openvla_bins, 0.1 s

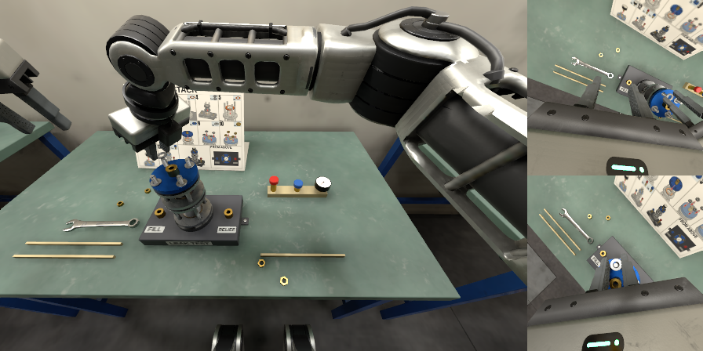R -225 -54 378, -42 42 80, 51 -62 60, 21. L -392 -92 312, -5 48 88, 98 -15 14, 49. Base. Head 0 46. Camera 1281, 0 -70 -72

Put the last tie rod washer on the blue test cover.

127 129 128 128 128 128 42 128 128 128 128 128 128 113 128 128 128 128 128
